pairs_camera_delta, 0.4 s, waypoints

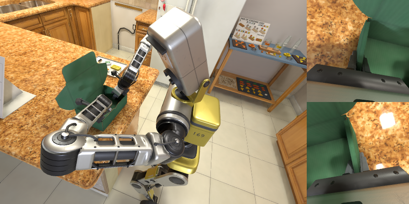R -236 -34 931, -53 48 70, 38 -60 70, 13. L -327 99 770, -56 45 69, 38 -60 70, 10. Base. Camera 677, 13 -71 -69

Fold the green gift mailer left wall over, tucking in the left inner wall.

R: position x=-3 y=+10 z=+13 rotation rx=+1.4 ry=-0.3 rz=+1.2 grip=-1 | L: position x=-6 y=+19 z=+18 rotation rx=-0.4 ry=+1.3 rz=-0.7 grip=-1
